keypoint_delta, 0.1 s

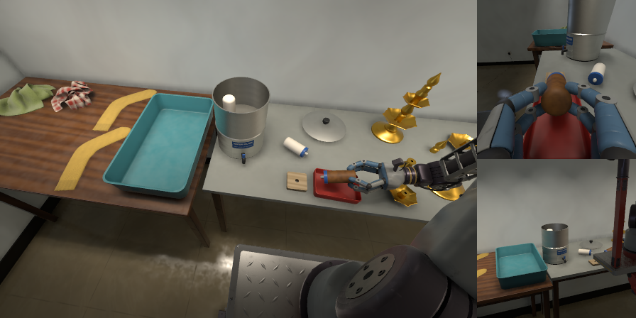R 414 628 359, -92 34 18, 19 0 98, 26, tips 19 -21 146, 18 21 146, -18 23 146, -18 -23 146. Base. Camera 729, 0 82 57, 100 0 0

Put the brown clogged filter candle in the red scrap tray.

R510527496503499516498499486t500512496i500482493m500481493r501521492 B500500500
